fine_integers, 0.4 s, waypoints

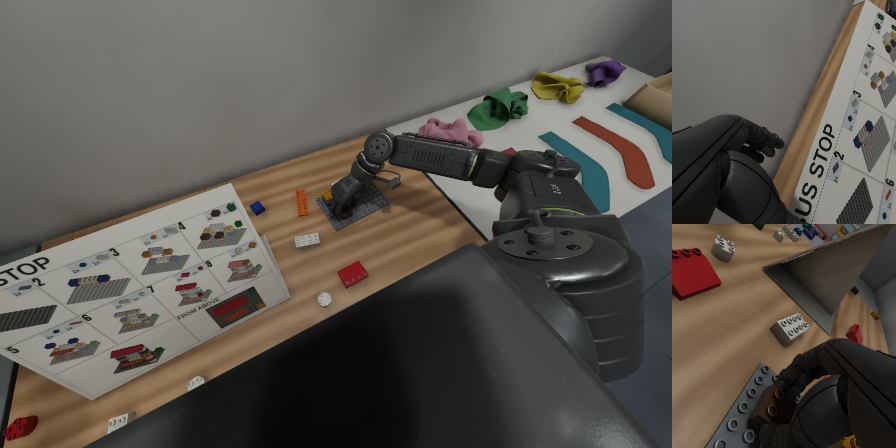R 416 -212 28, -1 1 -100, -6 100 1, 26, tips 12 20 104, 20 59 105, 5 59 105, -9 36 47, -18 35 43. L 380 380 317, 0 0 -100, -82 57 0, 81, tips 13 10 103, 18 -89 104, 3 -90 105, -11 -90 102, -24 -88 86. Base. Camera 112 -29 560, 45 -23 -86, -45 -90 0
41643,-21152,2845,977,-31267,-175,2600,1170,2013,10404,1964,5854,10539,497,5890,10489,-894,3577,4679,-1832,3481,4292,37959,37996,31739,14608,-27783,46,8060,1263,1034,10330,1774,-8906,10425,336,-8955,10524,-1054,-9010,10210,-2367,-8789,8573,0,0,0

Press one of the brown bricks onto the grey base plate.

41672,-21125,2172,982,-31264,-167,1133,1420,4702,9458,1795,4397,10118,481,4542,10023,-913,3599,4640,-1786,3439,4327,37943,38000,31740,14615,-27792,55,8060,1263,1034,10330,1774,-8906,10425,336,-8956,10524,-1054,-9010,10210,-2367,-8789,8573,-25,1,1
